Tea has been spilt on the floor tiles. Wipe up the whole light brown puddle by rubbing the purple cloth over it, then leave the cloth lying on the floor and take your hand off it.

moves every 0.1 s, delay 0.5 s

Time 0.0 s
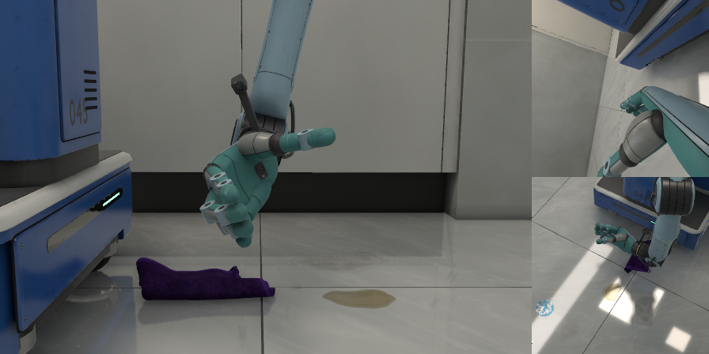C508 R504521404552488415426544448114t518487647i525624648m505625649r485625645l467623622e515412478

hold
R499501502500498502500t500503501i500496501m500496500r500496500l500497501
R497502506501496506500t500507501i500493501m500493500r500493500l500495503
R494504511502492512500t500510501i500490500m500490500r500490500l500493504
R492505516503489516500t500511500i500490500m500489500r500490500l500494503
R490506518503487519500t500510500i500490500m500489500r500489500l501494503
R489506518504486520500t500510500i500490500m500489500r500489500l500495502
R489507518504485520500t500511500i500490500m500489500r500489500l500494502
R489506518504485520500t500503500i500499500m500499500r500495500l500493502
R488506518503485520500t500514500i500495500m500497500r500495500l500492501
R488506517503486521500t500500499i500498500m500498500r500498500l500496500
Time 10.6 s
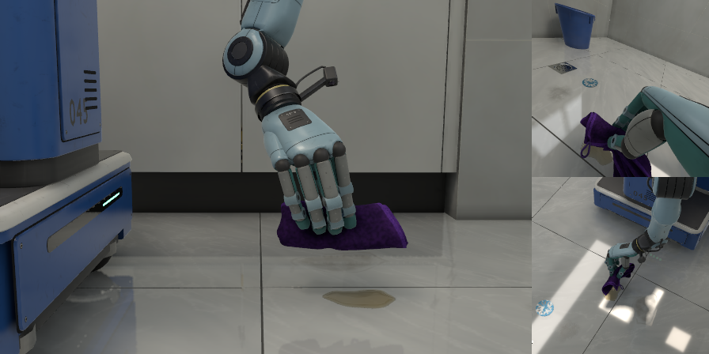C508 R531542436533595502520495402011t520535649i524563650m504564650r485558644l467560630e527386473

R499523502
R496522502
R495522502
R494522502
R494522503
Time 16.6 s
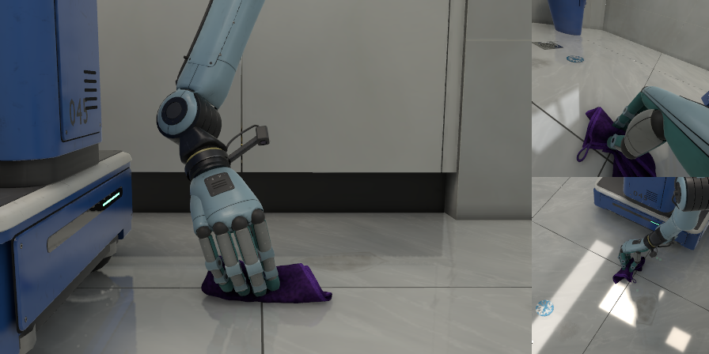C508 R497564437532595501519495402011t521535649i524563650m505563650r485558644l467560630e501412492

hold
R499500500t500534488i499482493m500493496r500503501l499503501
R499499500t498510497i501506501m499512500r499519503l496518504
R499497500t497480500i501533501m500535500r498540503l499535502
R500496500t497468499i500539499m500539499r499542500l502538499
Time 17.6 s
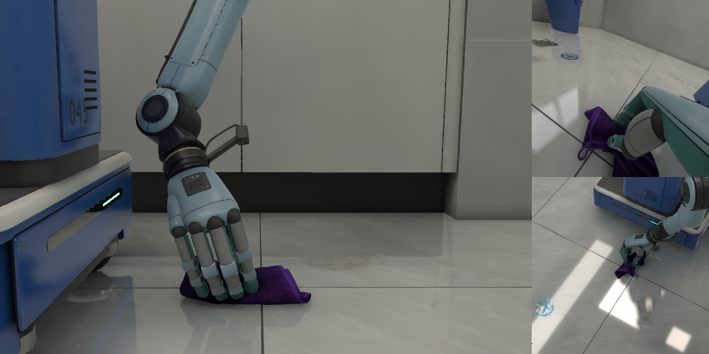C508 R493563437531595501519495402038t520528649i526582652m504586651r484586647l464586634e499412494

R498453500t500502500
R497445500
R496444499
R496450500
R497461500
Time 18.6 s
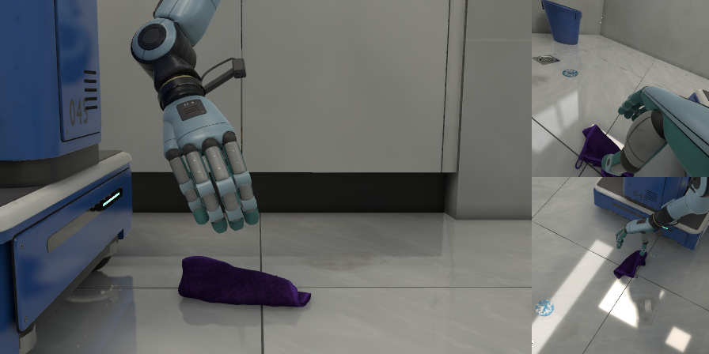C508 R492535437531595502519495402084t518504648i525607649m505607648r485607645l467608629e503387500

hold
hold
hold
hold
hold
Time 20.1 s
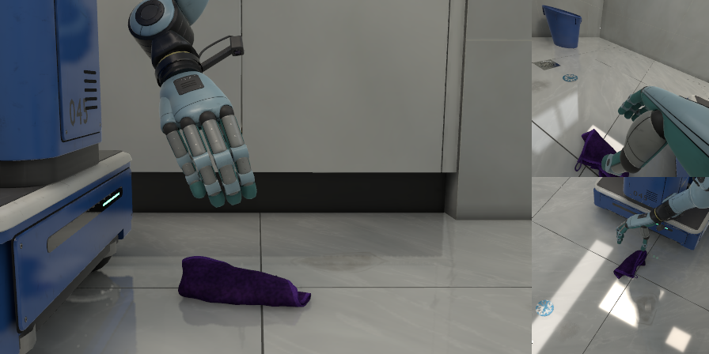C508 R491531437531595501519495402084t518504648i525607649m505607648r485607645l467608629e503384500

hold
hold
hold
hold
hold
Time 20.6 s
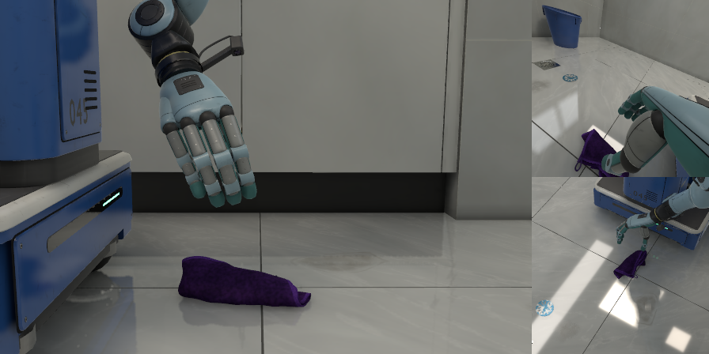C508 R491531437531595501519495402084t518504648i525607649m505607648r485607645l467608629e503384500

done
